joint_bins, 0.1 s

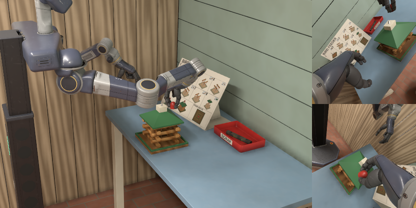R joints 26 82 -74 46 111 -98 -91, 560 -151 225, 0 1 -100, -40 92 0, 18, tips 15 30 125, 24 63 125, 5 64 126, -10 43 56, -22 42 51. L joints 56 58 -71 119 49 -87 27, 456 164 226, 0 0 -100, -94 35 0, 60, tips 15 -9 124, 24 -84 126, 6 -85 126, -10 -40 66, -21 -39 59. Torso joints 602. Base. Camera -254 -1771 1021, 38 84 -40, 91 -41 1

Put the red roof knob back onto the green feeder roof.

121 131 129 126 129 121 123 10 128 128 128 128 128 128 128 128 128 128 128 128 128 128 128 128 128 128 128 128 128 128 160 128 128 128 128 128 128 128 128 128 128 128 128 128 128 128 128 128 128 128
